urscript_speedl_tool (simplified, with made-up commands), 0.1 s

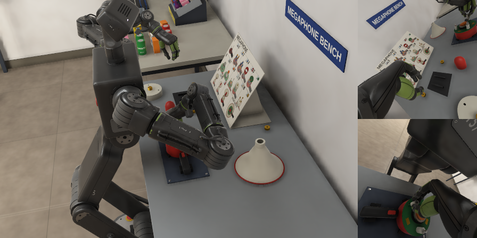R -108 1041 1314, -1 100 -1, -99 -1 17, 6, tips 15 34 124, 23 54 125, 6 57 125, -10 43 56, -22 41 51. L -119 963 1830, 17 98 -12, -80 21 56, 19, tips 15 -30 124, 24 -64 125, 7 -64 125, -10 -40 66, -21 -39 59. Base. Camera 1163, -5 59 80, 100 8 0

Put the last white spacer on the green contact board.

right: speedl(in_tool([0.000, 0.001, 0.025, 0.00, 0.00, 0.00]), a=5)
right: rq_move(255)
right: set_thumb([0.000, 0.000, 0.000])
right: set_index([0.000, 0.000, 0.000])
right: set_middle([0.000, 0.000, 0.000])
right: set_ring([0.000, 0.000, 0.000])
right: set_little([0.000, 0.000, 0.000])
left: speedl(in_tool([0.000, 0.000, 0.000, 0.00, 0.00, 0.00]), a=5)
left: rq_move(205)
left: set_thumb([0.000, 0.000, 0.000])
left: set_index([0.000, 0.000, 0.000])
left: set_middle([0.000, 0.000, 0.000])
left: set_ring([0.000, 0.000, 0.000])
left: set_little([0.000, 0.000, 0.000])
set_base([0.000, 0.000, 0.00])
